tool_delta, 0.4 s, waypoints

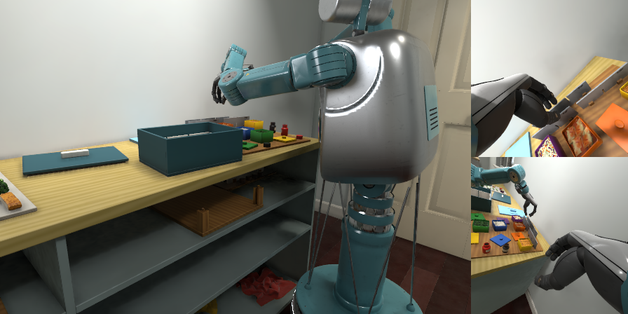R 343 26 1552, -17 95 -27, -98 -15 11, 48, tips 15 15 124, 21 78 126, 4 78 125. L -63 116 1359, -4 100 4, 65 5 -76, 14, tips 15 -32 124, 24 -60 125, 6 -61 125. Base. Camera 1068, 1 27 96, 100 -2 0

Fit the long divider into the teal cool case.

R500500500500500500501t500499500i500500500m500500500 L476437551501500500499t499499500i500499500m500500500 B500500500
